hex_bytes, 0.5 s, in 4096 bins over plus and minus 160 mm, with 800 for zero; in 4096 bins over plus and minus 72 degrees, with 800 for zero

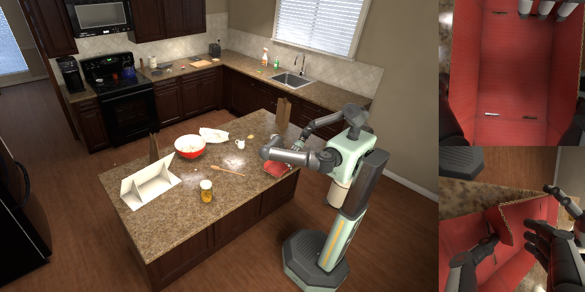R 622 1337 1690, -49 72 -50, -51 -70 -50, 39, tips 0 -30 145, 23 28 147, 0 27 146, -23 28 147. L 504 1355 1615, 22 94 26, 70 3 -71, 126, tips 0 101 125, 23 -98 132, 0 -102 129, -23 -105 126. Base. Camera 2303, 0 59 81, 100 0 0

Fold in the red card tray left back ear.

83586A84D7F97FB7FBAFC8008008008008008008008008008008008007F88017FC800800800000800800800800800800800800800800800800800800800
